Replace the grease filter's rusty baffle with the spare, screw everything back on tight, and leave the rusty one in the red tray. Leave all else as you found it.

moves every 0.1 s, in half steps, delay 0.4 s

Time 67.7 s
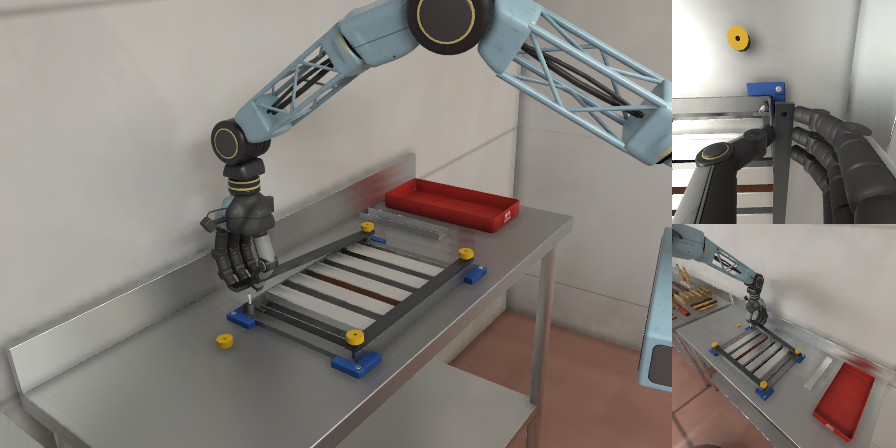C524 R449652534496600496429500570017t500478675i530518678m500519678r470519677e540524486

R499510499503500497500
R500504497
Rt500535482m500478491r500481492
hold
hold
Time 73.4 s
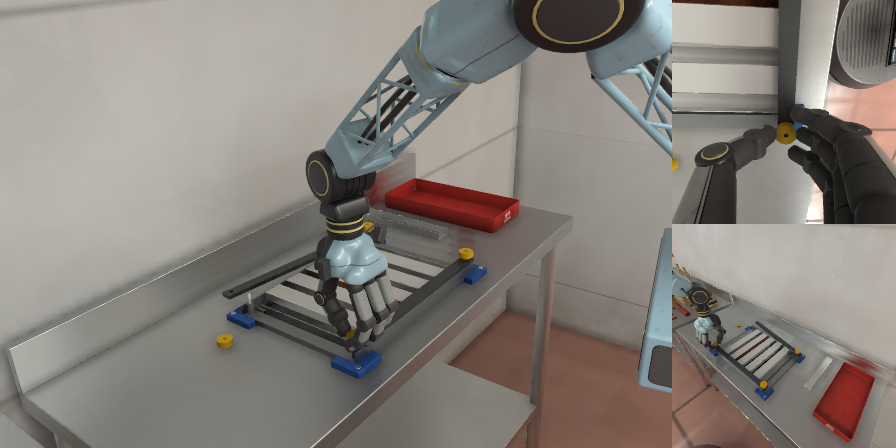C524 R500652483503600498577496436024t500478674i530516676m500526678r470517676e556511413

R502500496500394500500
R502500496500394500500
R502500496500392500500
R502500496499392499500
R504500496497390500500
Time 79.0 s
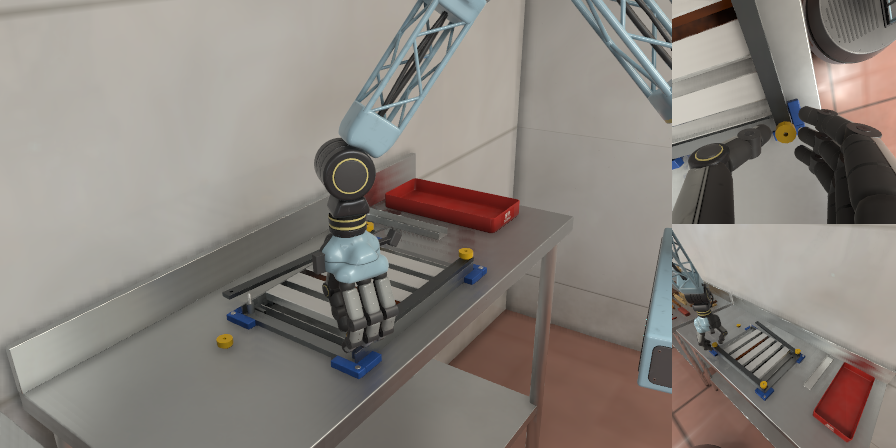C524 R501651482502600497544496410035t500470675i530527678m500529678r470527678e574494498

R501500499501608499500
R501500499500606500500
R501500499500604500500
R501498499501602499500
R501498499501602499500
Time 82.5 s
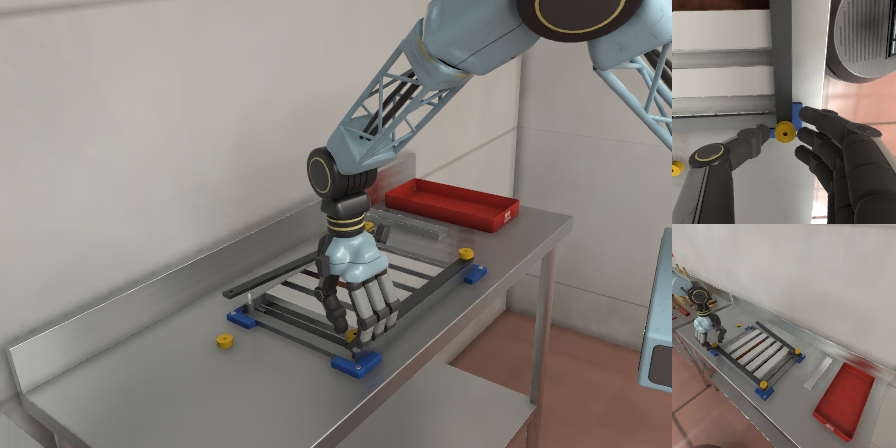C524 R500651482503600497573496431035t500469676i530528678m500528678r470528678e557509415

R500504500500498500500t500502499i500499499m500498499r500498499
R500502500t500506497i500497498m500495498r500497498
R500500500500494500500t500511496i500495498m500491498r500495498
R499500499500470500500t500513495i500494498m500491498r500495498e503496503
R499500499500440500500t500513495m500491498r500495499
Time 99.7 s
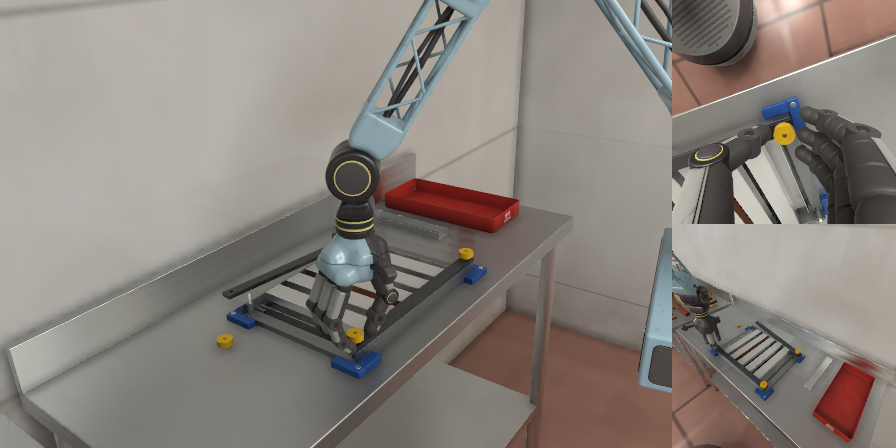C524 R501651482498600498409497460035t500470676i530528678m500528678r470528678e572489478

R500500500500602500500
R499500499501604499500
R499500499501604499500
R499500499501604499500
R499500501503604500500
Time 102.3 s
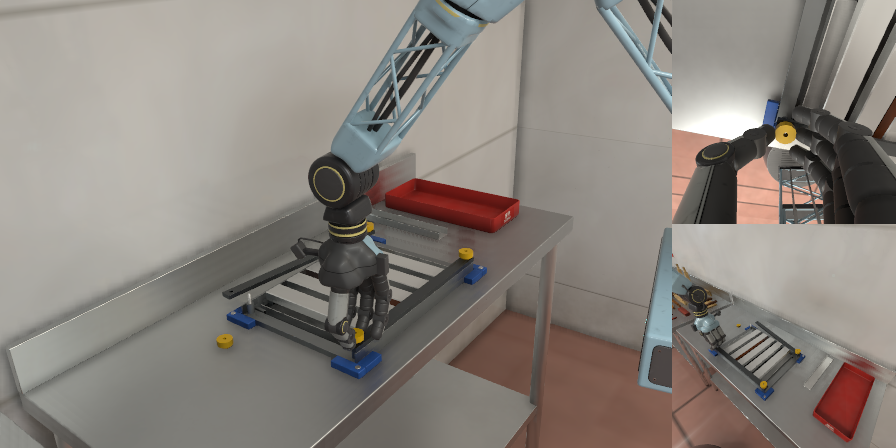C524 R501651481502600503546497589024t500477676i530519678m500525678r470519677e564495439

R503500500500394500500
R503500500499392501500t500512496i500499500m500487497r500499500
R504500502497392500500r500499500e514486555
R504498502497394500500i500499500m500486496
R504500502499396499500
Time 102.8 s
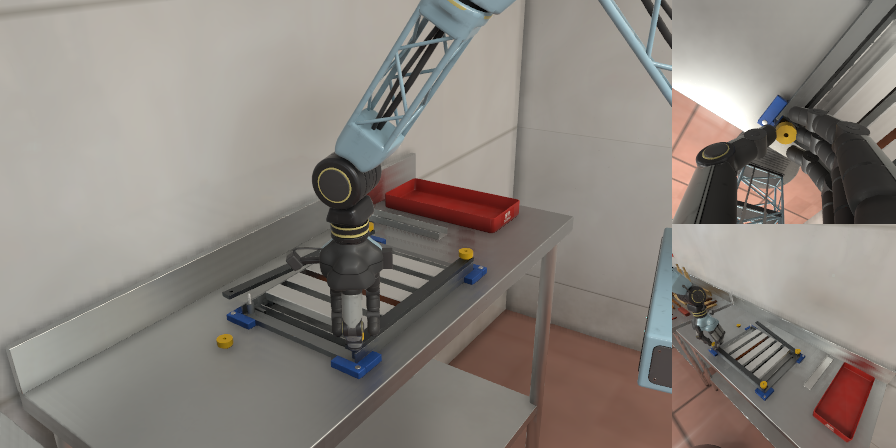C524 R501651481500600504496496600022t500479675i530514676m500525678r470515676e566493445

R504498502500396500500
R503498503499396499500
R503498503497396500500
R501498504497396500500
R501498504499396499500i500499500m500484496r500499500
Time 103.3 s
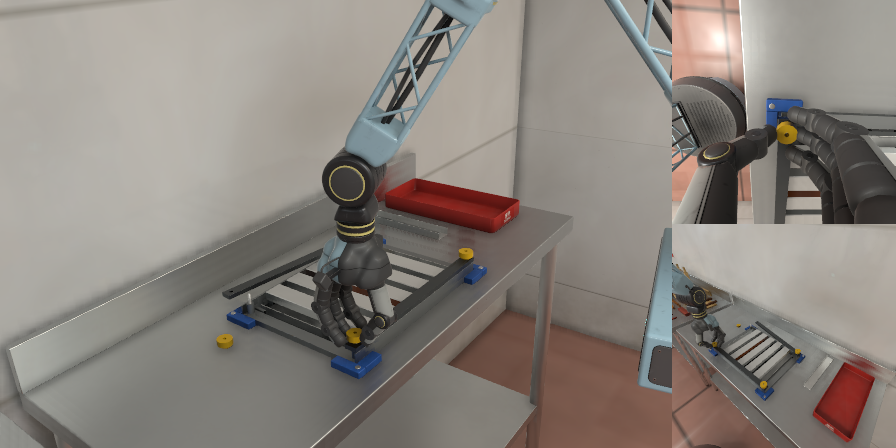C524 R502651481498600502416497555022t500480675i530513676m500525679r470514676e569489458

R500498503499398499500
R500498503499398499500
R500498503499394501500
R497498503500392500500
R497498503500392500500
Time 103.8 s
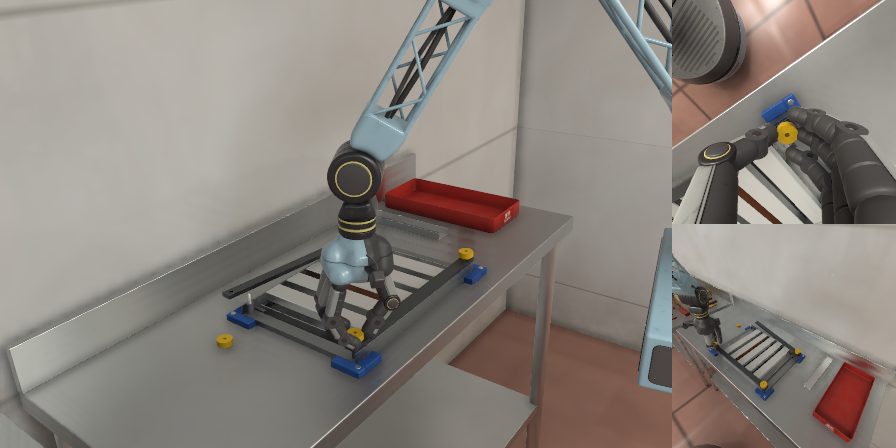C524 R502651482497600499406497466022t500480675i530513676m500526679r470514676e572489473

R497498500499392499500
R497498500499392499500
R497498500500392500500
R496500498500392500500t500509497m500483495
R496498498500392500500
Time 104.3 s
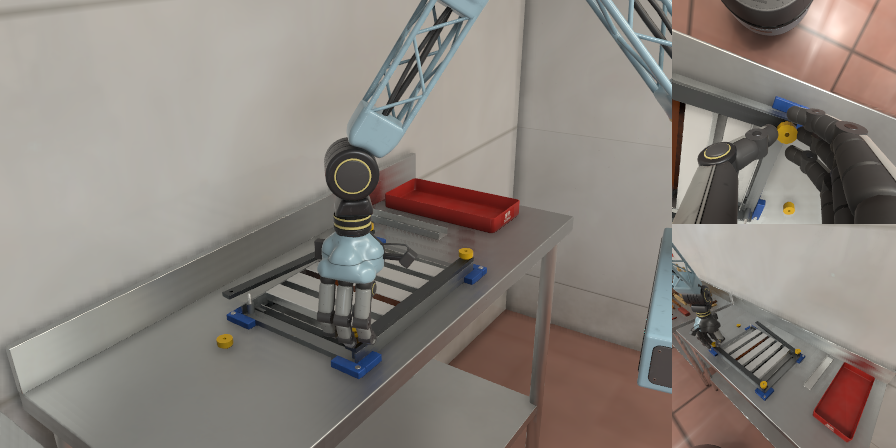C524 R501651483499600497473497404022t500480675i530512676m500526679r470513676e573491488

R496500498499392501500
R497498497499392501500
R500498497500392500500
R499498496500404500500t500508497i500501500m500484495r500501500
R497498497500430500500
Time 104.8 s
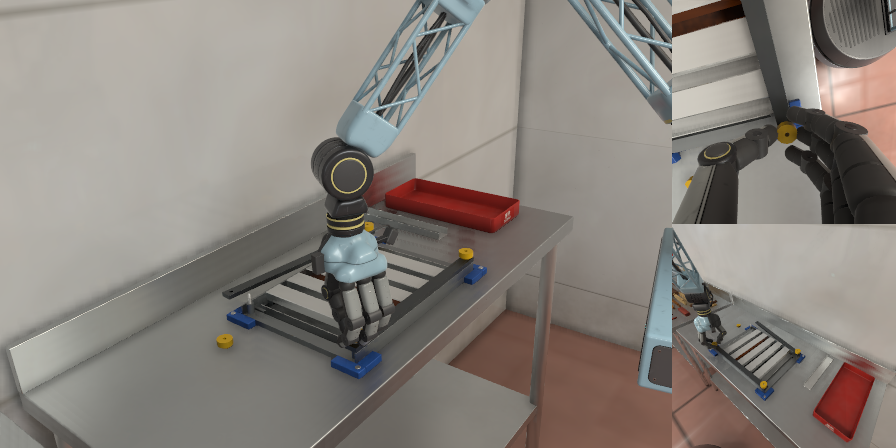C524 R500651482503600498565496424022t500480675i530512676m500526680r470513676e574496501

R499498499500458500500
R500498500500480500500
R500500500t500510497i500499500m500483495r500499500
hold
hold
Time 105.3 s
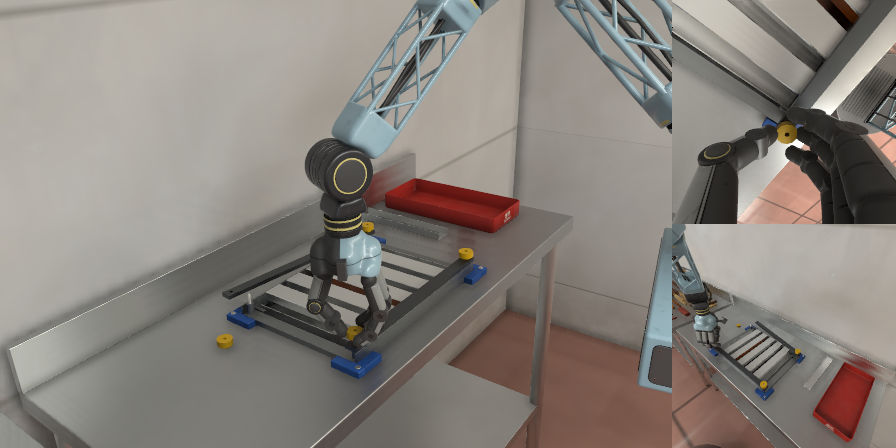C524 R500650482504600500600496493022t500480675i530513676m500526680r470514676e575501512

R500496500t500509497m500484495
R499490499500502500500t500507497i500501500m500486495r500501500
R491482492500506500500t500505498i500502501m500487496r500502501
R478478487500514500500t500504499
R456482475500528500500m500485496
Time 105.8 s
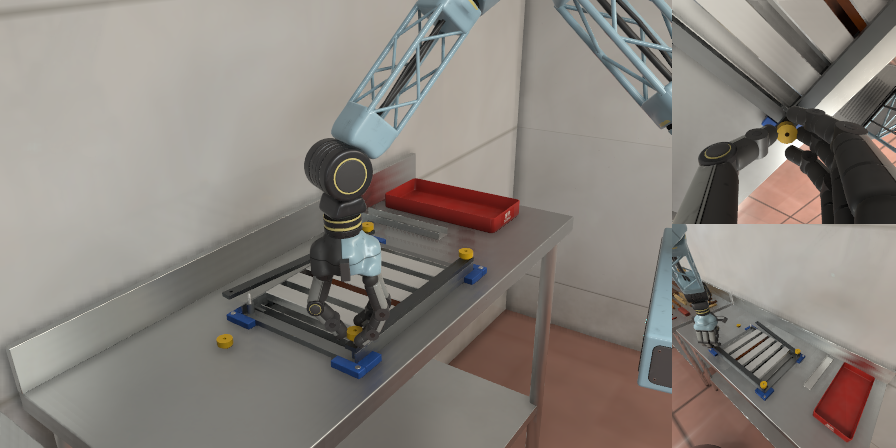C524 R500650482504600500600496498022t500480675i530512676m500526680r470513676e575502514

R438488464500540500500t500507498
R426498456500550500500t500507498m500488496
R427510457500552500500t500506498i500501500r500501500
R443528465500548500500t500505499i500502501m500489497
R460544476500542500500t500504499m500490497r500502501
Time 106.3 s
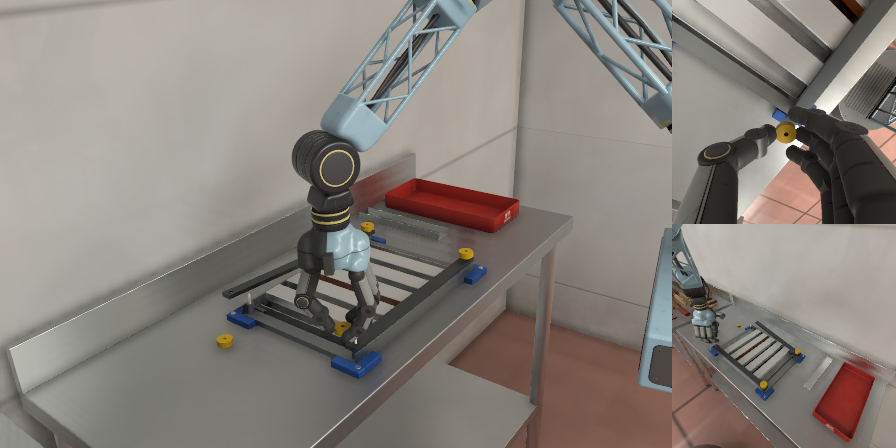C524 R493646478504600499599496484023t500478676i530514677m500525679r470515677e573501511

R481550490501536501500
R495550497501526501500t500504498i500501500
R501542499500514503500t500503498i500502500m500491497r500501500
R503536500t500503499m500492498r500502500
R501528501t500504499i500501500m500491497r500501500
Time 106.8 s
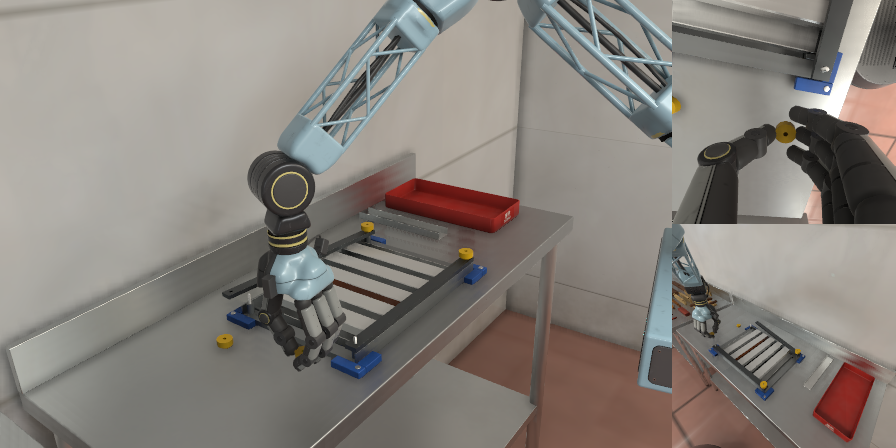C524 R479652469504600498583495445023t500478676i530515677m500524679r470516677e560508502

R500518500500500500500t500508498i500498500m500489497r500498500
R500508500t500513495i500495498m500487496r500495498
Rt500515494i500495498m500486495r500495498
Rt500513496
Rt500511497i500499500r500499500
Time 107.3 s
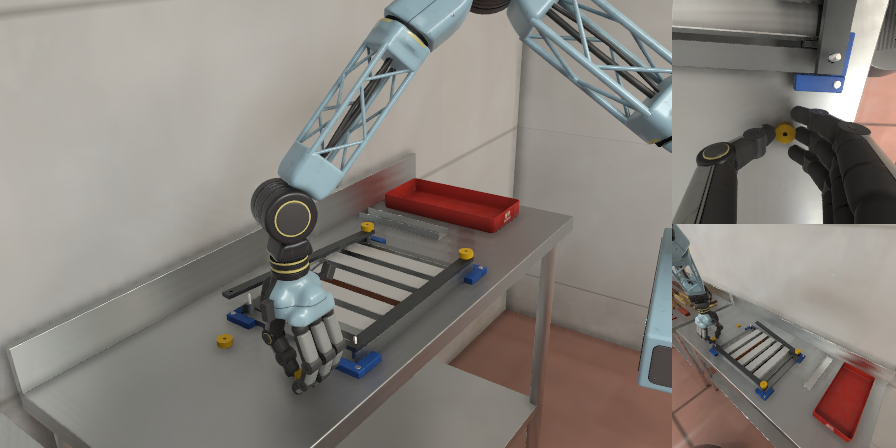C524 R478662469503600498578496438023t500477676i530517677m500524679r470518677e555512501

Rt500508497m500488496
R501500499t500502499m500495499
R503502497t500499500i500501500m500499500r500501500
Rt500499500m500500499
R503500497t500499500i500502500m500501500r500502500
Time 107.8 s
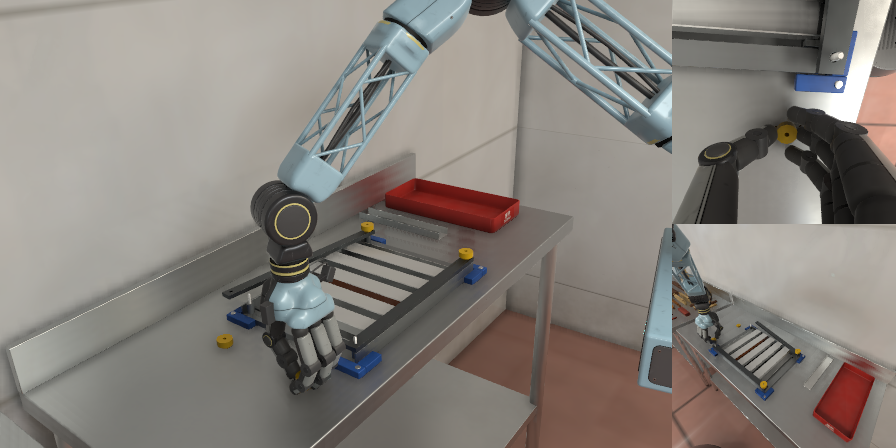C524 R478662469503600498578496438022t500480675i530512676m500525679r470513676e554513501

Rt500499500i500502500r500502500
Rt500497500i500504500m500502500r500504500
R501498499t500492500i500510501m500505499r500510501
R501494499t500489500i500512502m500504499r500511502
R500480500t500491500i500510502m500502499r500510502
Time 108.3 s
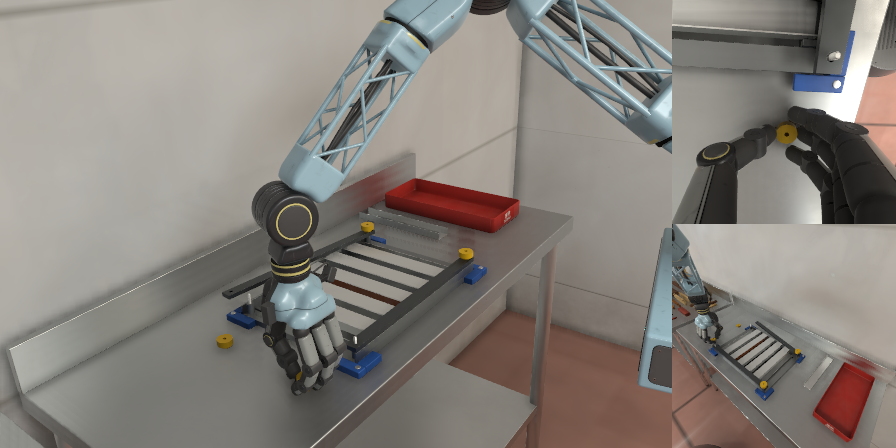C524 R479662469503600498578496438026t500478676i530513676m500527679r470514676e554513500

R499462501t500497500i500506501m500499499r500506501
R500440500i500504500m500498499
R507428505501500501500i500502500m500498500r500502500
R534432526
R562448546501500501500e570440507
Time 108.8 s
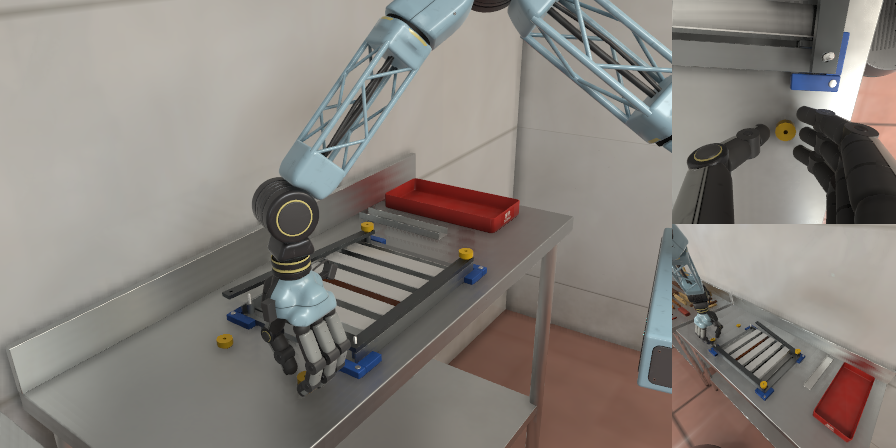C524 R479660469503600498578496438039t500468676i530526678m500531678r470526678e555512500

R581472559501500501500
R583490557501500501500
R575502554
R564508545500500500500
R549512534
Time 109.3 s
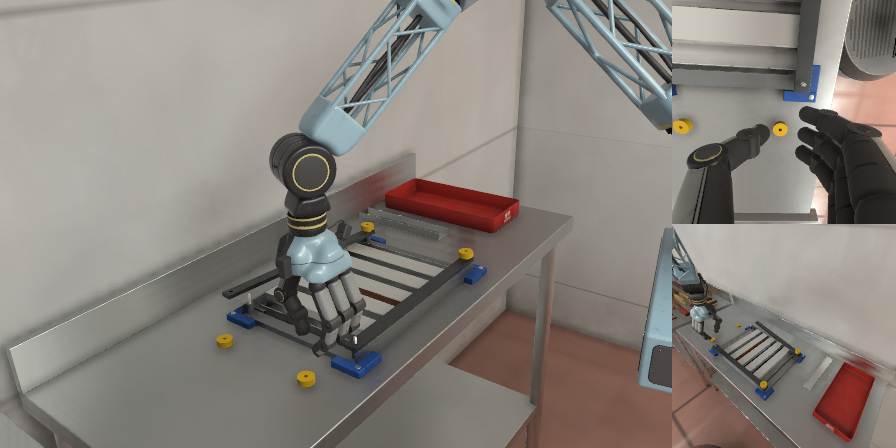C524 R488645475501600499578498437037t500469676i530528678m500529678r470528678e567500500

R534516523
R519514515501500499500
R507512505
R501508499
R500504500
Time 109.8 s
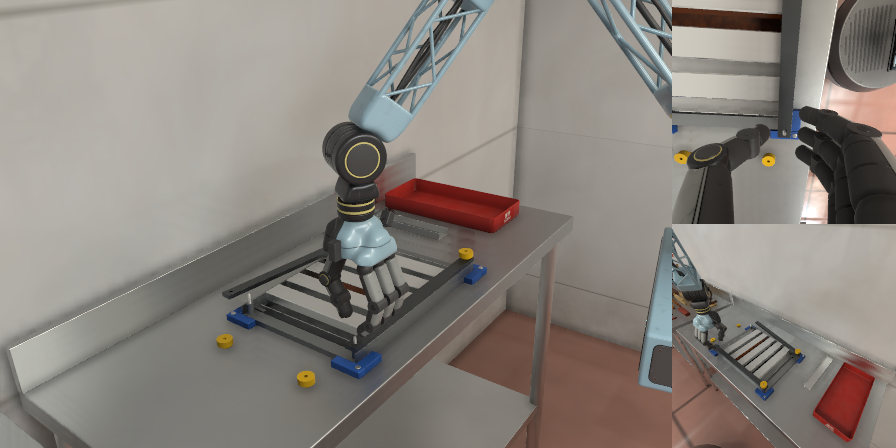C524 R504646486500600499578499438037t500469676i530528678m500529678r470528678e580492504

hold
hold
hold
R500514500
R500526500
R500532500
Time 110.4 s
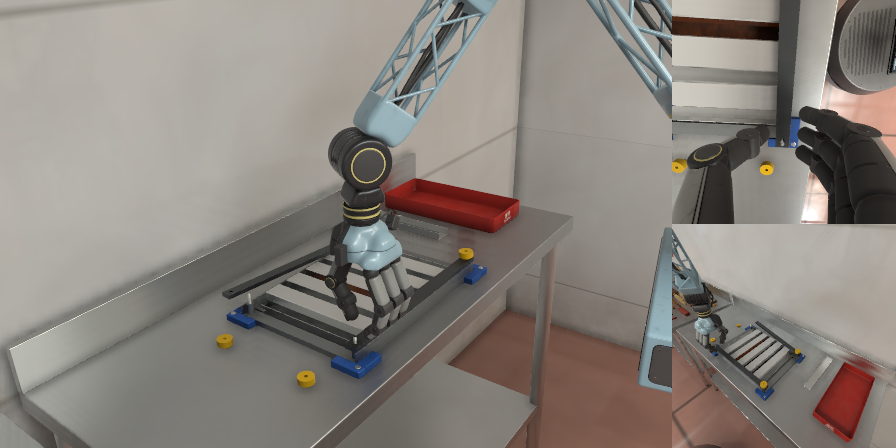C524 R506648487501600500578499437037t500469676i530528678m500529678r470528678e580493505

R500528500
R501524499
R500518500
hold
R500502500
hold
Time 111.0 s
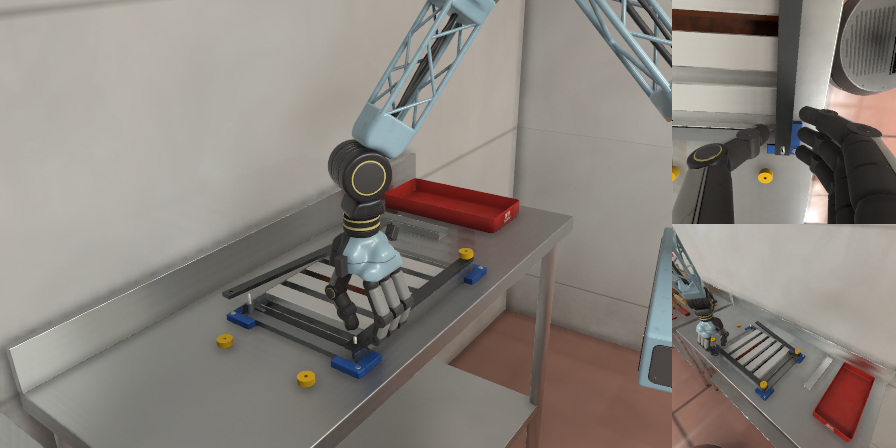C524 R506654488501600500578499437037t500469676i530528678m500529678r470528678e577495505

hold
Rt500501500i500499500m500498500r500498500
Rt500504500i500496500m500495500r500495500
Rm500495500
Rt500504500i500496500m500495500r500495500
Rt500504500i500496500m500495500r500495500
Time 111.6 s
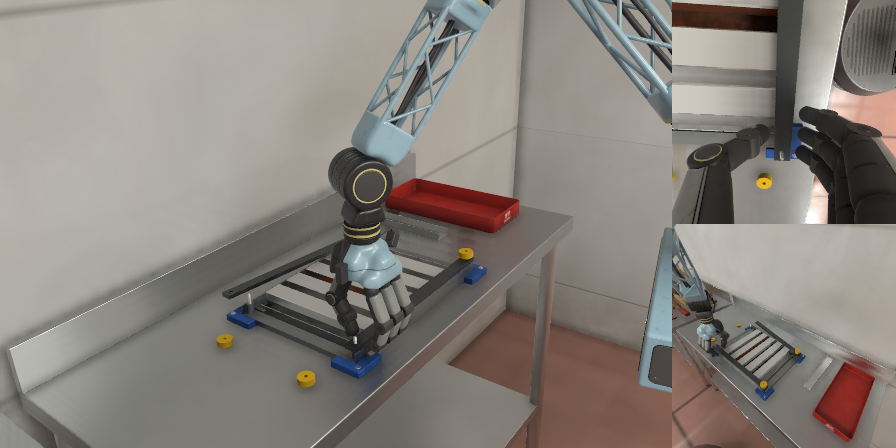C524 R506656487501600500578499438037t500469676i530528678m500529678r470528678e575497505

Rt500504500i500496500m500495500r500495500
Rt500504500i500496500m500495500r500495500
Rt500504500i500496500m500494500r500495500
Rt500499500i500496500m500499500r500500499
Rt500501500i500501500m500498499r500499500
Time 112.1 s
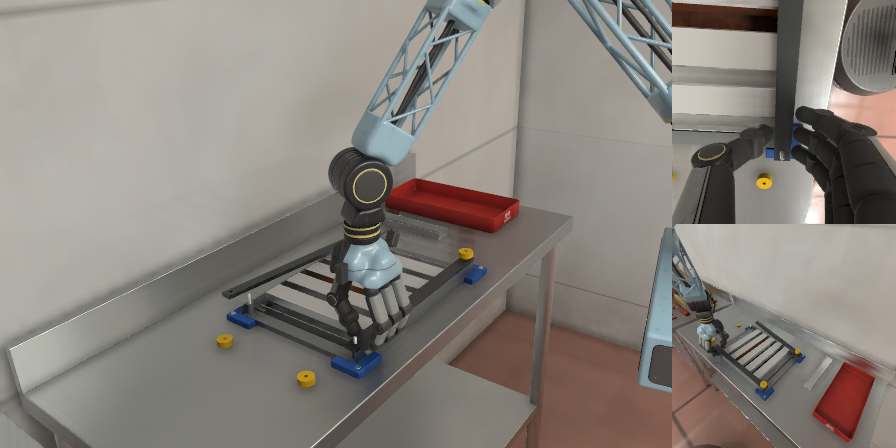C524 R506656487501600500578499438024t500474676i530523678m500522678r470522678e575497506

Rt500515495i500494498m500491497r500492498
Rt500529487i500487495m500484494r500484495
Rt500538480i500480492m500478491r500479491
Rr500479491
Ri500480492m500477491r500478491
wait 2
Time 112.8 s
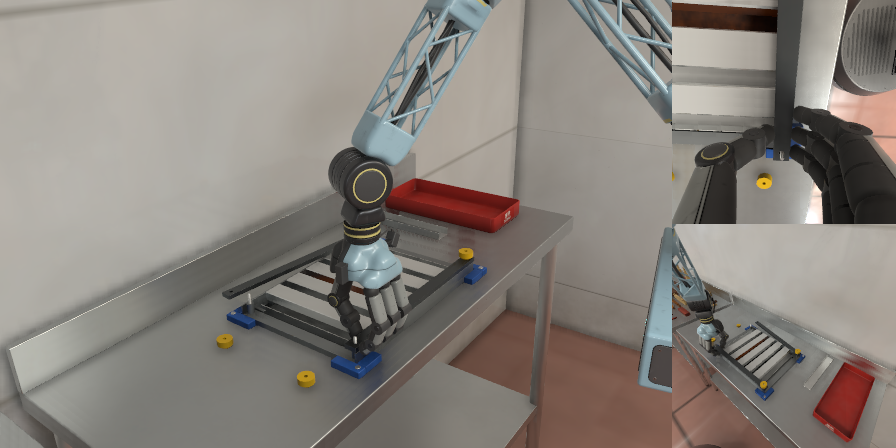C524 R506656487501600500578499438018t500477676i530519678m500518678r470518678e575497506

hold
R501494501499500501500
R501490501497500503500
R501482501496500504500
R501480501496500504500
R501478501496500504500
R501482501496500504500
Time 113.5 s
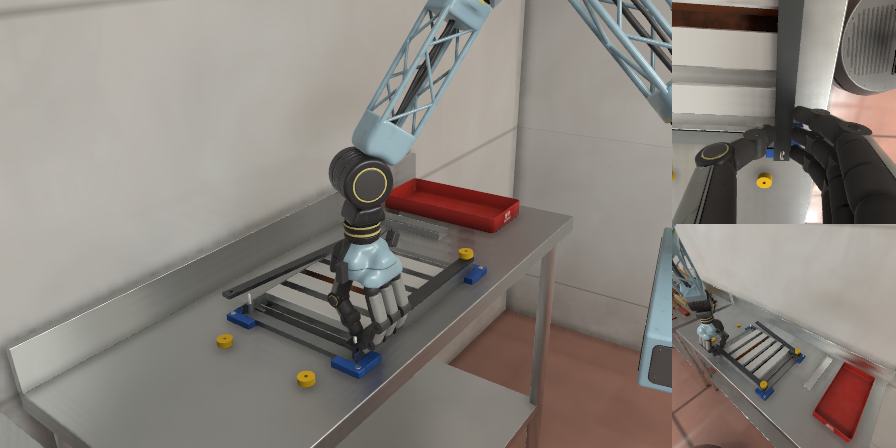C524 R506656487500600499578499438017t500478675i530519678m500518678r470518678e575496506

R501486501
R503492497
R510496494499496501500
R518498487501492501500
R530500479501488501500
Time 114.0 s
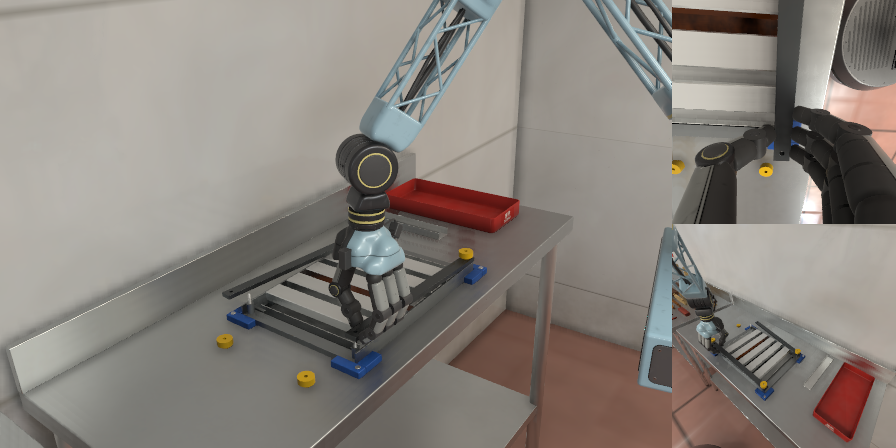C524 R506651488497600495578499438017t500478675i530519678m500518678r470518678e581494508

R537504472503486500500
R538510474504486499500
R533518476506488498500
R521520484507492496500
R510518491506496498500
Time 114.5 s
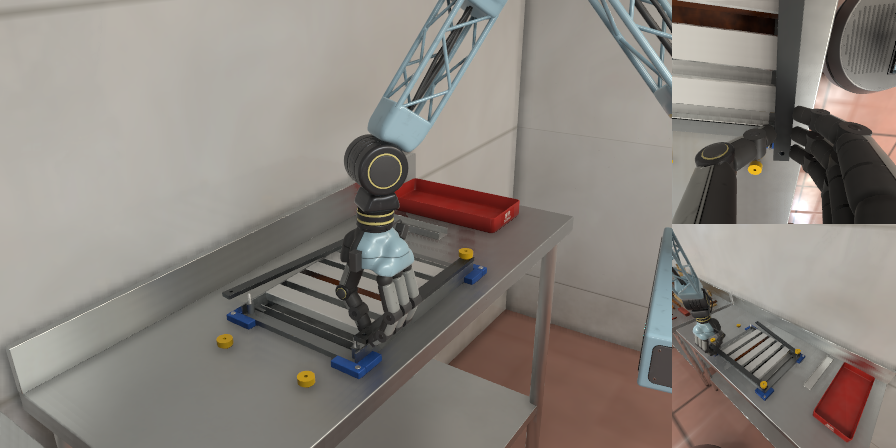C524 R510651484497600495582499443017t500478675i530518678m500518678r470518678e583493508

R504514496506498498500
R501510499
hold
hold
hold
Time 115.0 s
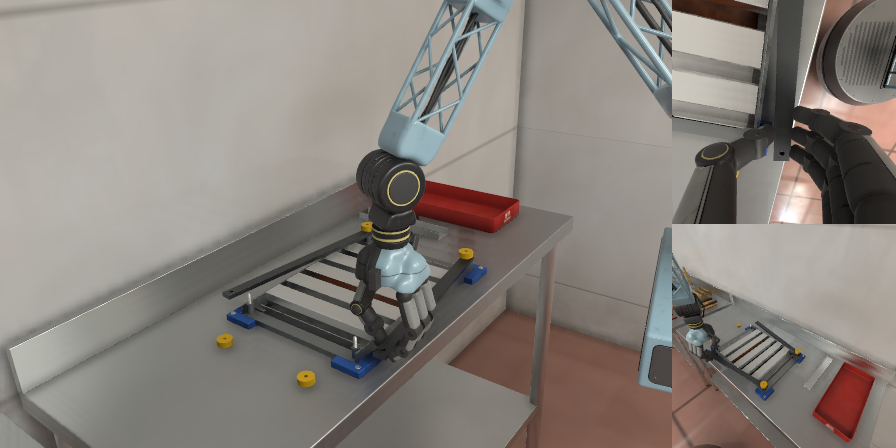C524 R516656480500600499586500450017t500478675i530518678m500518678r470518678e580492503

Rt500519493i500490497m500488496r500489496
R500498500t500501500i500499500m500499500r500499500
R500496500t500499500i500501500m500501500r500501500
R500490500
R500474500t500500499i500501499m500501499r500501499
R501458504500504500500t500500499
R497448524500526500500t500496500i500506500m500505500r500506500
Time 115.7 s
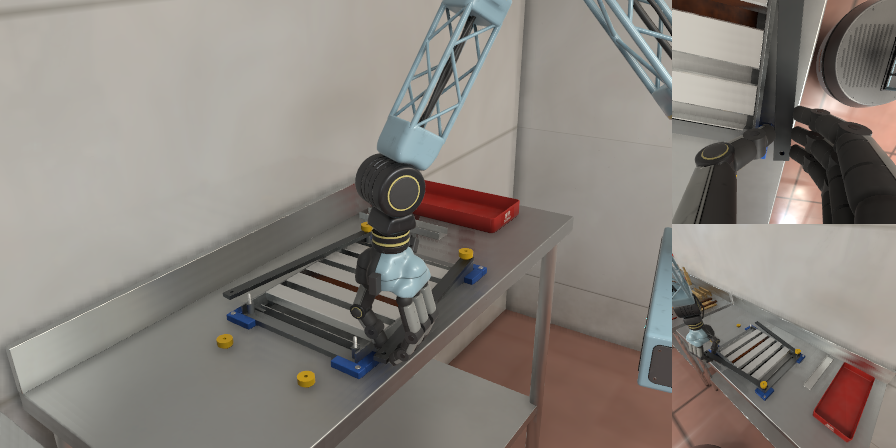C524 R516657480500600501586500450018t500477675i530519678m500519679r470519678e578492502

R491450548499552499500t500491500i500509500m500511500r500510500
R482464583499578499500t500492501i500508501m500509500r500509500
R478482611500592500500t500495501
R475494626500600500500
R475500629500602500500i500501500
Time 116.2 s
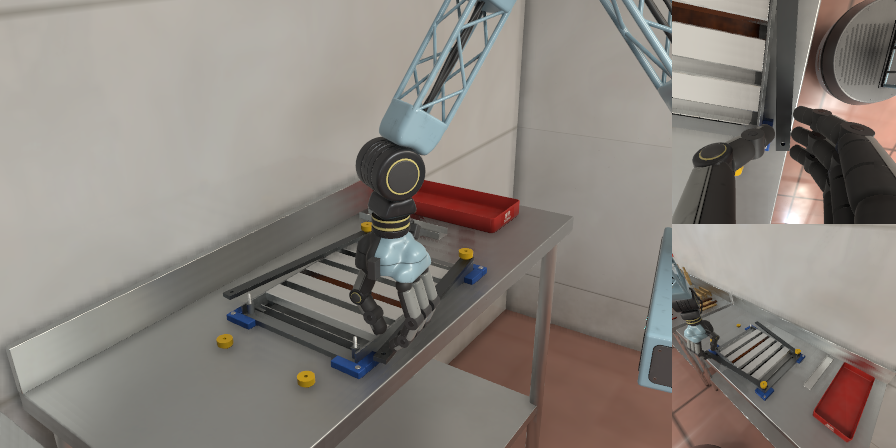C524 R516649482500600501583500444023t500475675i530521677m500521678r470521678e584488501

R475500626500598500500i500501500
R476500620500594500500
R479502606503584500500
R483506590503572500500
R486510569503554500500
